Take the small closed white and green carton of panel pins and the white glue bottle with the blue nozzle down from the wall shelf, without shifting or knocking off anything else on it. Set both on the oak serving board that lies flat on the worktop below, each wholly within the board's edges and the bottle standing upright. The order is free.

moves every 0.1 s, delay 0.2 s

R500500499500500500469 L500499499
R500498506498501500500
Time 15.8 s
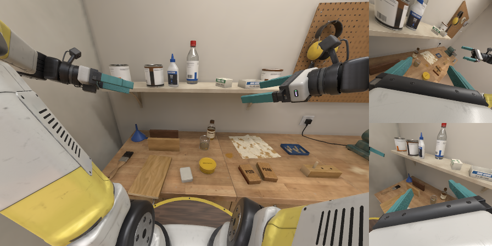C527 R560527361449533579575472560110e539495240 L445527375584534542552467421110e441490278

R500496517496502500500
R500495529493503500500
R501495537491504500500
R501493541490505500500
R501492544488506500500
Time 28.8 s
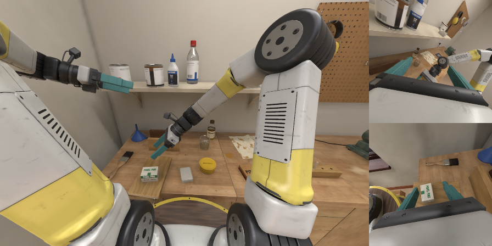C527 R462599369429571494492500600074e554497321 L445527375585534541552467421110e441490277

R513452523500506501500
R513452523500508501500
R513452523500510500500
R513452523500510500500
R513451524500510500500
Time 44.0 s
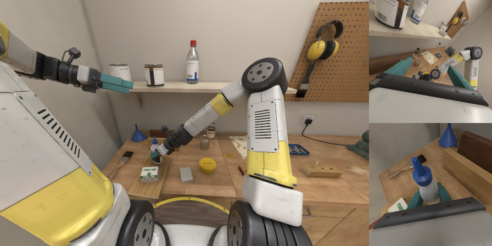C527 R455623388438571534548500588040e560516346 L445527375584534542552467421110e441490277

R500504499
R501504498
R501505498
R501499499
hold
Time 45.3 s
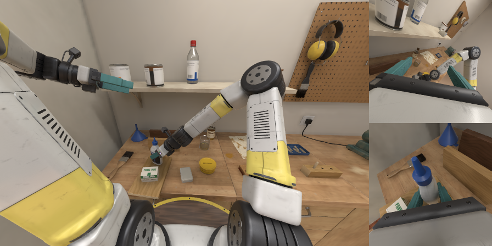C527 R455625388438571534548500588040e561518348 L445527375584534542552467421110e441490277

hold
hold
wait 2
R509490495
R518480490
R525472485
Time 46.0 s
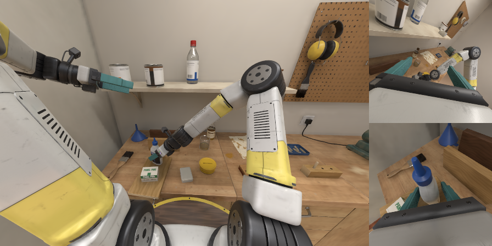C527 R455625388438571534548500588064e560518348 L445527375584534542552467421110e441490277

R529467483
R530465483
R529467483
R525471485
R520476488
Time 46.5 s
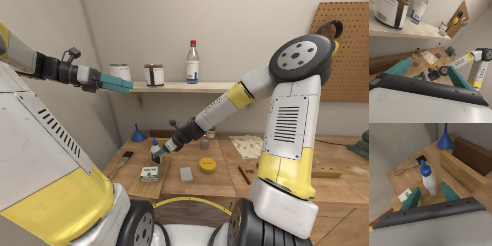C527 R468610381438571534548500588064e569504327 L445527375585534541552467421110e441490277

R512486493
hold
hold
hold
hold
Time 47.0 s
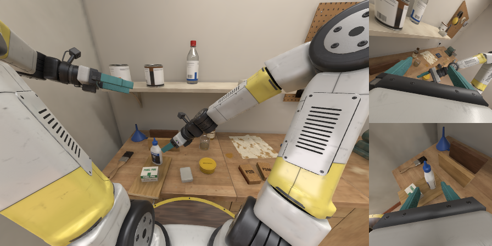C527 R477600377438571534548500588064e572497310 L445527375585534541552467421110e441490278

hold
hold
hold
hold
hold
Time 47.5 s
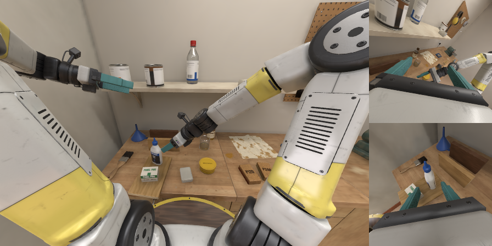C527 R477600377438571534548500588064e573497310 L445527375584534542552467421110e441490277

hold
hold
hold
hold
hold
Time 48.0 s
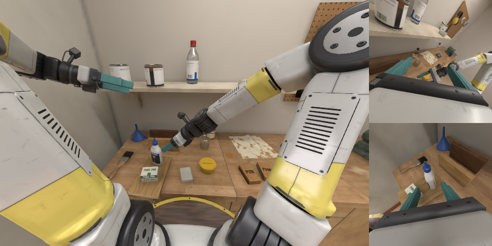C527 R477600377438571534548500588064e573497310 L445527375584534542552467421110e441490277

done
